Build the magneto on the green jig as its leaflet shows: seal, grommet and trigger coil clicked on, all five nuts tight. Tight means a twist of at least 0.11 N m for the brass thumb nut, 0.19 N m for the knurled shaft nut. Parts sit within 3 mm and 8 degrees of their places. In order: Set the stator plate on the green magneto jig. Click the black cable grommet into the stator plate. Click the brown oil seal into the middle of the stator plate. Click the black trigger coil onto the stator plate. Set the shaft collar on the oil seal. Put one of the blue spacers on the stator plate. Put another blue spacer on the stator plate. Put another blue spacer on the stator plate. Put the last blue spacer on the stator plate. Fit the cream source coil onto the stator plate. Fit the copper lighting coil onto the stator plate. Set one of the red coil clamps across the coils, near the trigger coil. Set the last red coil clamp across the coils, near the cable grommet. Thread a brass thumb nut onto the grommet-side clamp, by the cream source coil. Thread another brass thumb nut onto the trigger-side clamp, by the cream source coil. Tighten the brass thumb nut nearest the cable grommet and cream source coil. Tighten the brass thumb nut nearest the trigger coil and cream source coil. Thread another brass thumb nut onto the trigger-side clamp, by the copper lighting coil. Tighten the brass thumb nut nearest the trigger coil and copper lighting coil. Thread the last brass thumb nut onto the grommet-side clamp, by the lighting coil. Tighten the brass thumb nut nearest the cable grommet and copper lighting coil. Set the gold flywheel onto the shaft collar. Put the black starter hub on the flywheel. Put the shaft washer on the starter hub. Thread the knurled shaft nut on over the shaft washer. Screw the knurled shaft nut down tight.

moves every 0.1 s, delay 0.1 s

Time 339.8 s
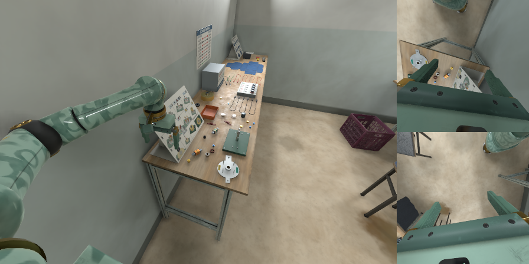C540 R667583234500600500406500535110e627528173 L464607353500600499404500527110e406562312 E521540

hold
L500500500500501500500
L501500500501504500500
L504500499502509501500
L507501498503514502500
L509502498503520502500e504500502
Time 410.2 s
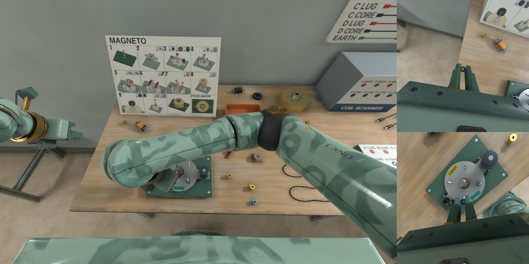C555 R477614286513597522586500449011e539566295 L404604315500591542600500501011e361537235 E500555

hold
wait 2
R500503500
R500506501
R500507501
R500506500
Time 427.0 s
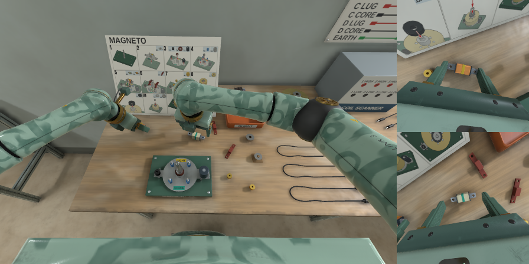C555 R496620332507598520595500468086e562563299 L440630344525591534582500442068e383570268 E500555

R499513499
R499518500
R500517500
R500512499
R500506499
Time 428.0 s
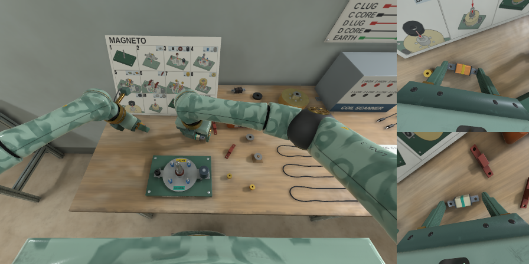C555 R496629332507598520595500468069e561568297 L440630344525591534582500442068e383570268 E500555

R500499500500500500460
R500499499500500500490
R500499499500500500490
R501499500500500500490
hold
hold
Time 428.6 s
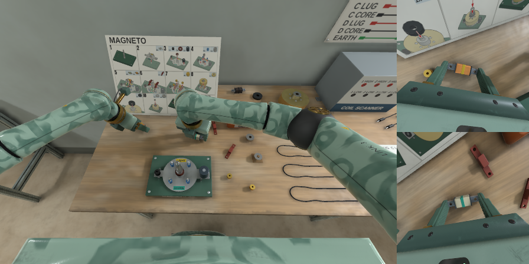C555 R496629332507598519595500468068e561568297 L440630344525591534582500442068e383570268 E500555

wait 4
R500499499
hold
R500499499
hold
hold
R497479497500499500500
R493459494500497500500
R484454488500496500500
R474459480500495500500
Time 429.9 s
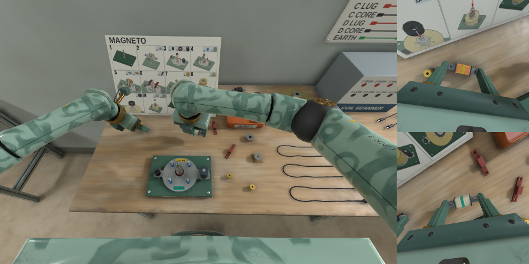C555 R492616329505598520596501472068e560561300 L440630344525591534582500442068e383570268 E500555

R467465474500495499500
R465470469500496500500
R470471464500495500500
R480471459499494500500
R493472456499495500500
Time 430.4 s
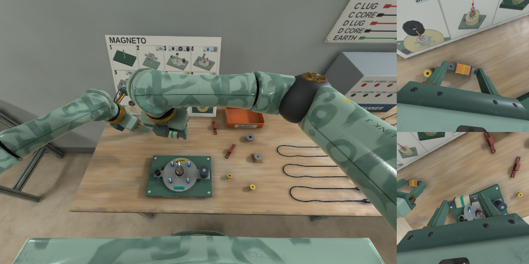C555 R477599311504598521598500481068e548548303 L440630344525591534582499442068e384570268 E500555

R504475454499495500500
R511489454499495500500e504486502
R515506456499495499500e503501500
R513526467499494499500
R508543480499493500500
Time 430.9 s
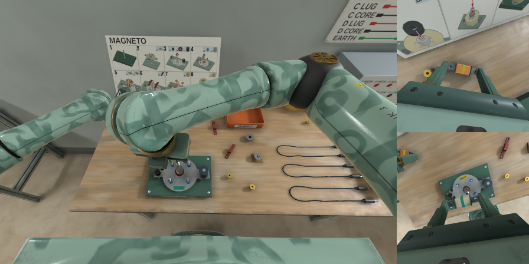C555 R482598289502598521600500492068e549546304 L440630344525591534582500442068e384570268 E500555

R504547490500494500500
R503541495500496500500
R501524497e505525493
R500507498500499500500e502511497
Re501501500
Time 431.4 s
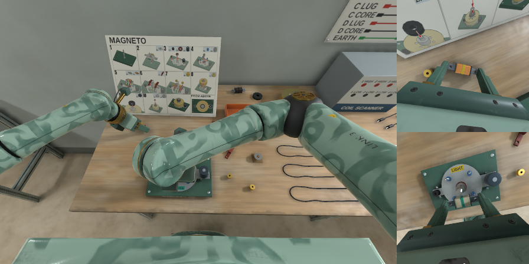C555 R483615286501598520600500498068e551561300 L440630344525591534582500442068e383570268 E500555

hold
R501500500
R501503500500499500500
R501506500
R501507500
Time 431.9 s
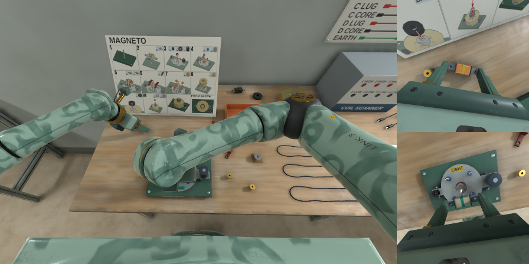C555 R483616286501598520600500500068e551562299 L440630344525591534582500442068e383570268 E500555

R501506500
hold
R500501500
hold
hold
R500505499
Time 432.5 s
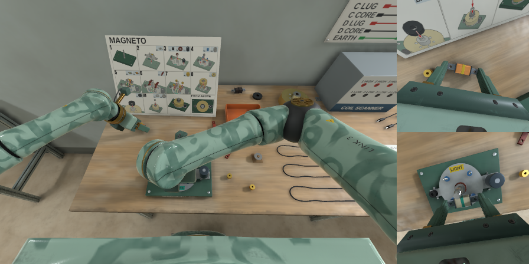C555 R483618286500598520600500500068e552563299 L440630344525591534582500442068e383570268 E500555

R500511499
R500510500
R501506500
hold
hold
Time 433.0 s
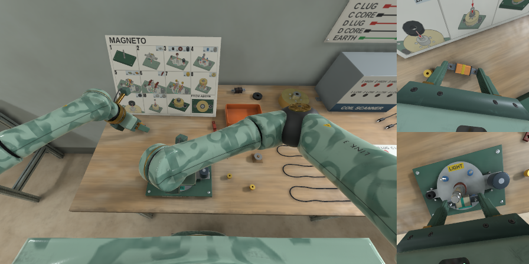C555 R484623286500598520600500500068e552566298 L440630344525591534582500442068e383570268 E500555

hold
R500500499501500500511
hold
hold
hold
R501490502500502500500
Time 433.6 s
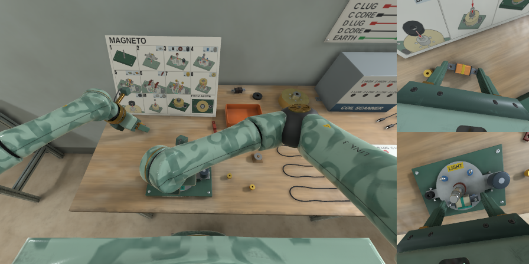C555 R484623286500598521600500500079e552566298 L440630344525591534582500442068e383570268 E500555

R503474506500507500500
R508470514500513500460
R514479525500519500460
R518490532499524500460e517488505
R519495534500527500489e516492503
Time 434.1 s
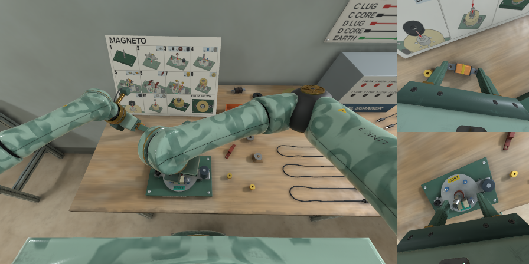C555 R488612294505598520597500476042e556556302 L440630344525591534582499442068e384570268 E500555

R525498541501530499500
R525501542500530500500
R524503542501529500500 L502490497500499500500
R524505542501528499500 L505473494500496500500
R525505542501528499500 L513466487500492500500
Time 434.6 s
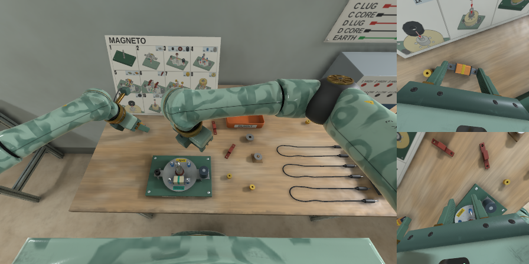C555 R500613317515598514570500428038e565552303 L441627344524591535583500444068e382568268 E500555

R523506540501529500500 L523471477500490500500
R521507537501529500500 L529478470500488500500
R519508533500527500500 L532485467500487500500e510507507
R516512529501523500500 L534491465500487500500
R515519526501518500500 L536494464500487500500
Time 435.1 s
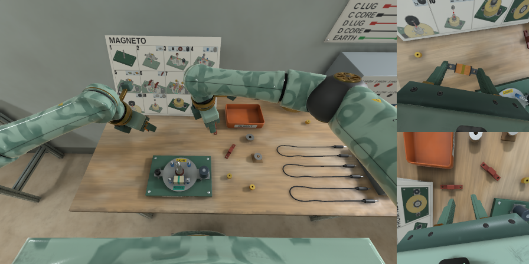C555 R512617338521598504523499403038e564552303 L455614329516591539593500463068e385569271 E500555

R511517519501511500500 L536495465499488500500
R505508508 L536496465499488500500
L535498465500487500500
L535500464500485500500
L532504468500487500500
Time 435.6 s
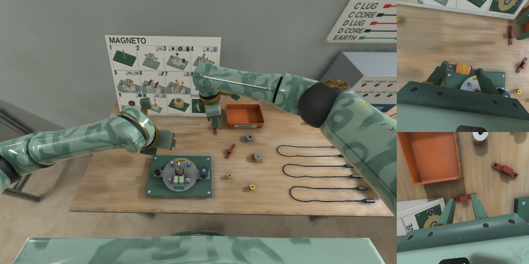C555 R515622344521598502509500400038e562555302 L474612310505591542599500487068e402576281 E500555

L529510472499492500500e536515509
L520509480499496499500
L509504490
hold
hold
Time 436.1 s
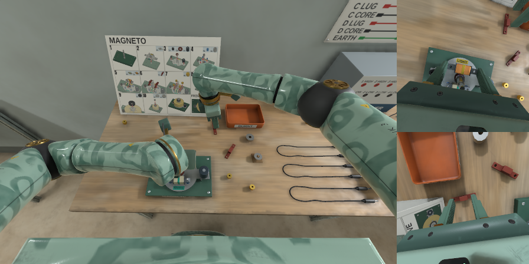C555 R515623344521598502509500400038e562555302 L484616300501591542600500498068e413581284 E500555

hold
R500511500 L499503500500499500500
R499521499500499500500 L499506500
R499517499 L500507500500499500500
R500508500 L500507499
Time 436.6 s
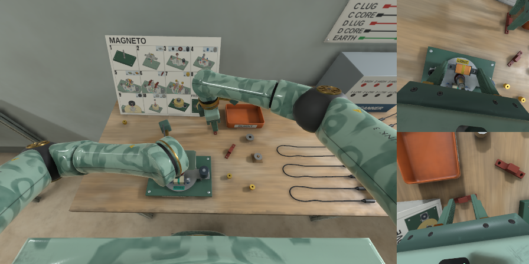C555 R515629344521598502510500401038e561558301 L484618300501591542600500499068e413582283 E500555

hold
hold
hold
R500499500500500500462
hold
hold
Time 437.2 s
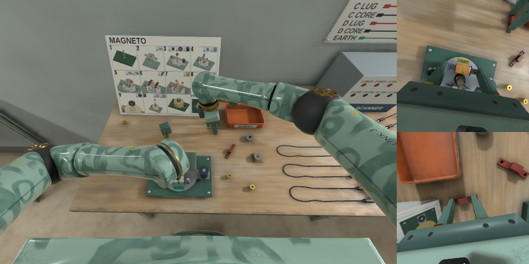C555 R515630344521598502510500401021e560559301 L484619300501591542600500499068e413582282 E500555

hold
R500500499
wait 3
L500506500
L500511499
L500509499
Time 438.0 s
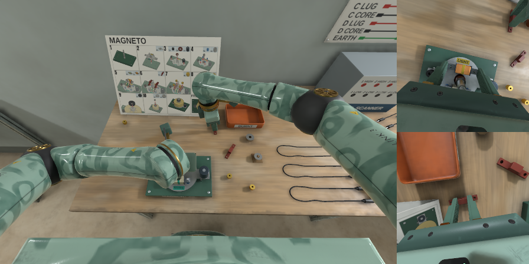C555 R515630344521598502510500401021e560559301 L484622300500591542600500499068e412583281 E500555

L500506500
hold
L500500499
hold
L500500499500500500500
L500501499500500500511
hold
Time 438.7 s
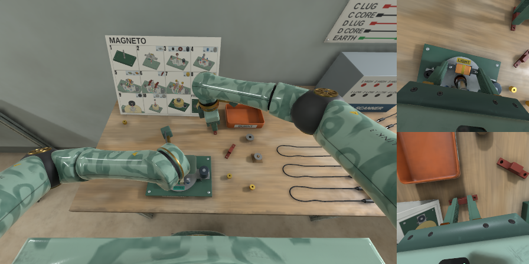C555 R515630344521598502510500401021e560559301 L484623300500591542600500499068e412584280 E500555

L500500500
hold
L499497501500499500500
L495485504499492500500
L489474508498484500460
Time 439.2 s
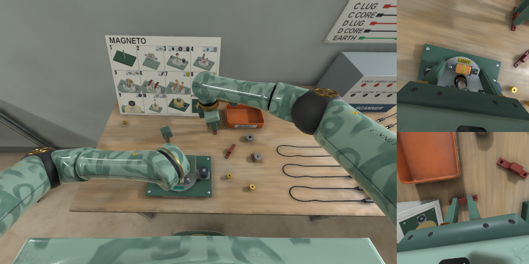C555 R515630344521598502510500401021e560559301 L483622300499591542600500502079e413583282 E500555

L482479514496476499460e499473521
L477489519495468499462e494465522
L474495520495460498500e494467518
L474497520495455497500e493473513
L472499522495453495500
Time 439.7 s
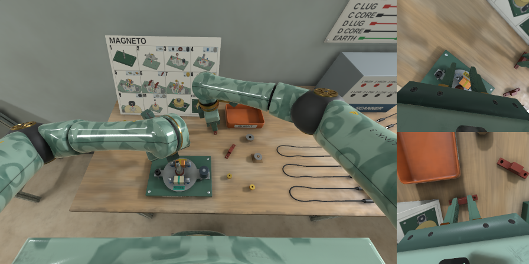C555 R515630344521598502510500401021e560559301 L472615310480594528582500558033e410567291 E500555

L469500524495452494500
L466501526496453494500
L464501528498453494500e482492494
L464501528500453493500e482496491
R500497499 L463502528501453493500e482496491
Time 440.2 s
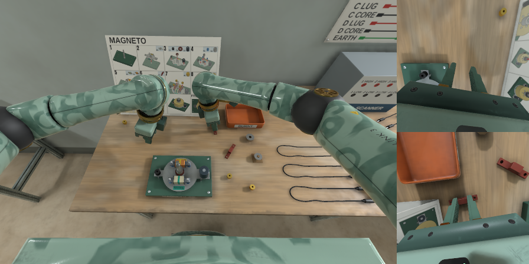C555 R515630344521598502510500401021e560559301 L453615324478598500502500600033e401560289 E500555

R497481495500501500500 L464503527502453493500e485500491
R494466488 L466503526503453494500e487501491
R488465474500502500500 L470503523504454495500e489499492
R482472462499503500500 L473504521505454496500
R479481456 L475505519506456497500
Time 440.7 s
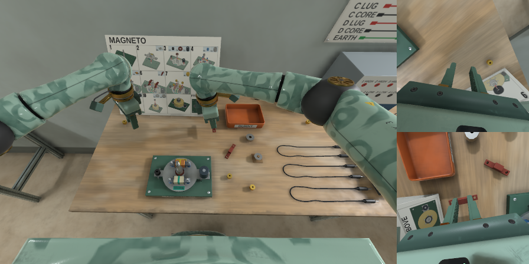C555 R511617336520598503508501400022e564550303 L435617339494599492422500563033e394560285 E500555

R477487452499502500500 L476507518506459498500
R476490451499503500500 L477513518506466499500
R477493451499503500500 L480517516505475499500
R477496451499503500500 L488512509503486500500
R477498452499503500500e477497500
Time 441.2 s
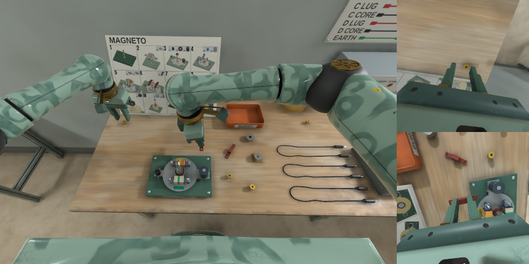C555 R499611310520598502503501400021e558544304 L422624348500600499400500502033e392561283 E500555

R479504456e477503498
R483509465499501500500e480506497
R491507479e488505498
hold
hold
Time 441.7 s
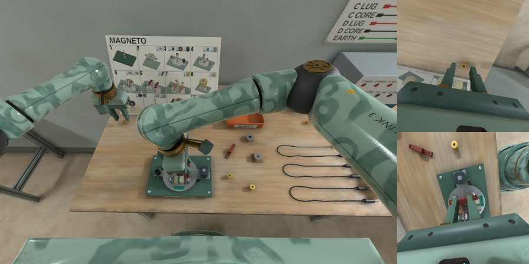C555 R491614293521598500500500400021e550546304 L422624348500600500400500501033e392561283 E500555

R500499500
L500501500
R501503499 L498509502
R503506500 L497518504
R502507500 L498518503
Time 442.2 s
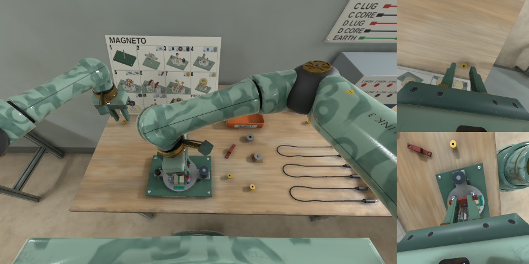C555 R491615293521598500500500400021e550547303 L422627349500600500400500501033e394563283 E500555

R501507499 L500514501
R500505499 L501510499
L500506499
hold
hold
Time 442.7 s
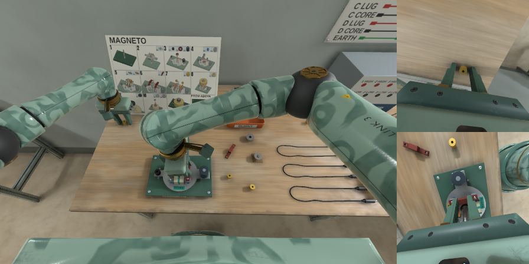C555 R491617293520598500500500400021e550549303 L421633350500600500400500501033e395565284 E500555

R500502500
R500504500
R500505500
R500504500
R500502500
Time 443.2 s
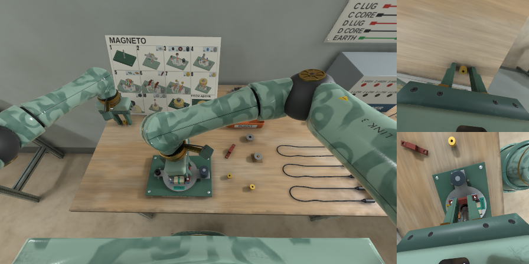C555 R491619293521598500500500400021e550550303 L421633350500600500400500501033e395565284 E500555

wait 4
R500501500
hold
hold
R500501500500501500510
R500501500500501500507
R500500500500500500500
hold
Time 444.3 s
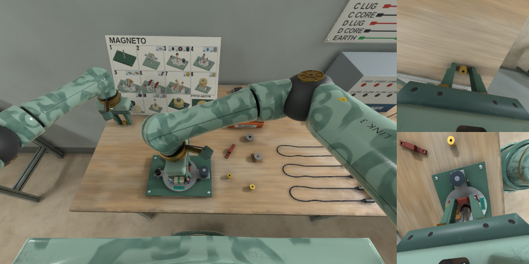C555 R491619293521598500499500400028e550550303 L421633350500600500400500501033e395565284 E500555

hold
hold
R502493502500493499500 L500499500
R505480504500481498500 L500492500
R511477507501471498510 L500489500
R518484510501463497500e517497502
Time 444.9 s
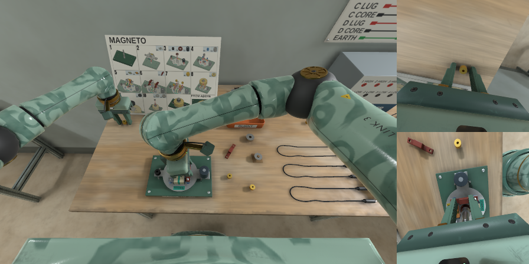C555 R493614294522597504519500402028e552546304 L421631350500600500400500501033e395564283 E500555

R522492512502458496500e524508500 L501498499500500500467
R523498513502455497500
R524501514503454497500
R526503515504454497500
R528505517504454498500
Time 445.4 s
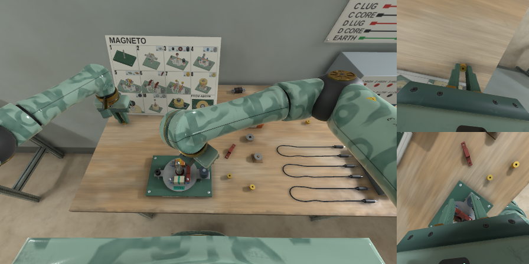C555 R505611302515596525586500449038e571554302 L421630350500600500400500501015e394564283 E500555

R530507517504454499500e559532474
R530507516504453500500
R527507515505453500500
R524508514505454501500
R521509513504455502500
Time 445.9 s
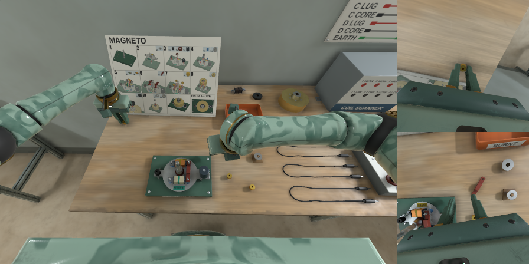C555 R520615311488593534594500534038e602565285 L421630350500600500400500501015e394564283 E500555

R519512512503458503500
R518518511503464503500
R514517509502474503500
R506508504501488502500
hold
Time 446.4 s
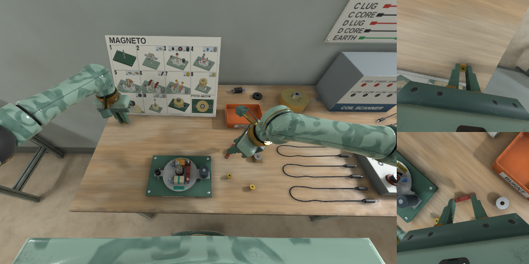C555 R530623317465591523555500584038e615563274 L421630350500600500400500501015e394564283 E500555

hold
hold
R500500500
R500501500
R498510499
R496519499
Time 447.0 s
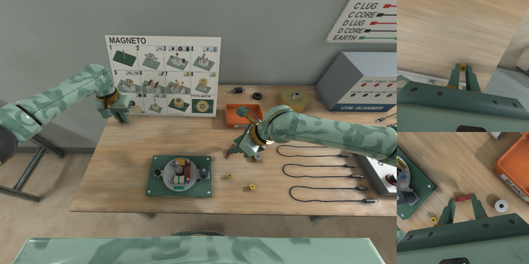C555 R529624317464590523554500584038e614564274 L421630350500600500400500501015e394564283 E500555

R497515500
R500507499
R500503499
hold
hold
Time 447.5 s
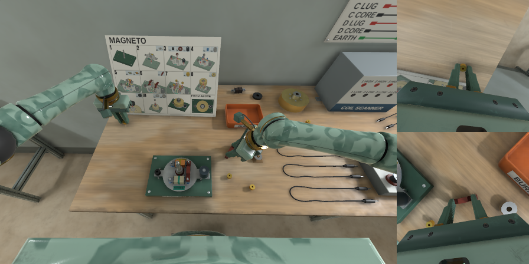C555 R528630317464591523554500584038e613566274 L421630350500600500400500501015e394564283 E500555

R500499500500500500463
hold
hold
hold
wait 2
R496480497500498500500
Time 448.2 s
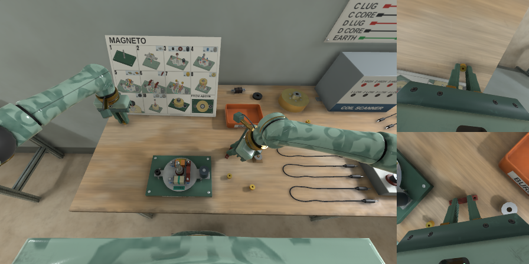C555 R528629317464591523554500584021e613566274 L421630350500600500400500501015e394564283 E500555

R490461495500496500500
R481457492499494500500
R471459487499492500500
R465462484500491500500
R462465483500490500500
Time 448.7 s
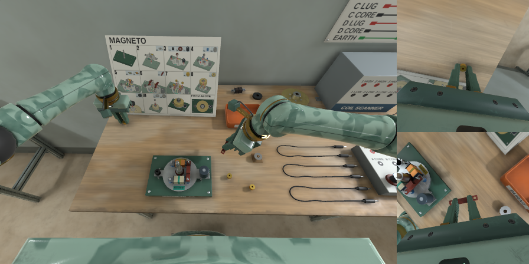C555 R518610312462591519545500589021e608558283 L421630350499600500400499501015e394564283 E500555

R460468482500491500500
R458470481500491500500
R457473481499491500500
R456478480499491500500
R455491479500488501500
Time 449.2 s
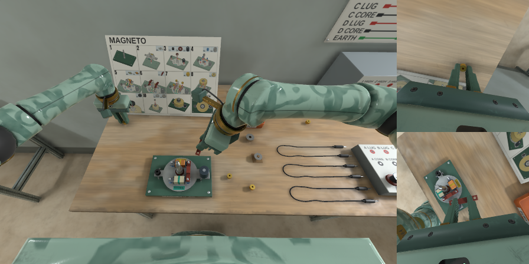C555 R496594302460591512529500596021e587550298 L421630350499600500400499501015e394564283 E500555

R456506480500486501500
R466525485500487501500
R478541489500488501500
R489545494501490501500
R497541497501492500500
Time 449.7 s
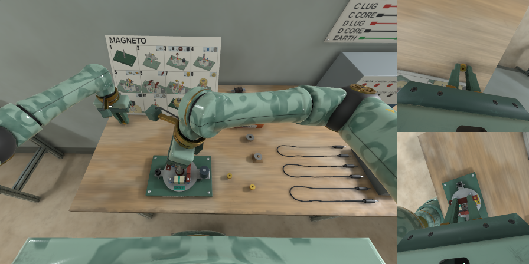C555 R477605293458591502505501600021e572562299 L421630350500600500400500501015e394564283 E500555

R500525499
R501509500500499501500
R501501499
hold
hold
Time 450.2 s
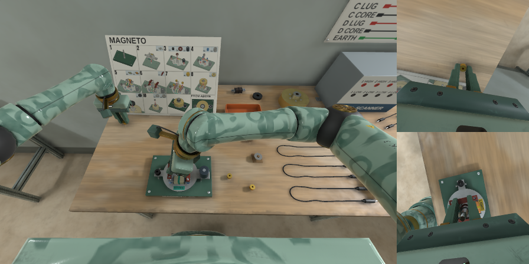C555 R477614293457590500500500600021e573566297 L421630350500600500400500501015e394564283 E500555

hold
R500502500500501500500
R499505499
R499506499
R500506499e499507497
Re499506497
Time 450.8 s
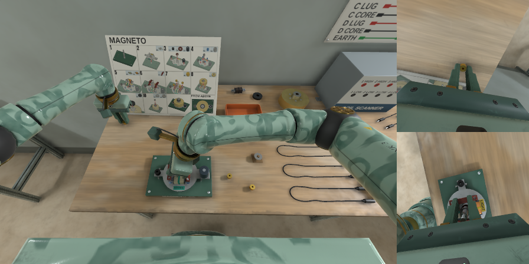C555 R476616293458591500501500600021e572568296 L421630350500600500400500501015e394564283 E500555

R500501500
hold
hold
R500502499
R500504499
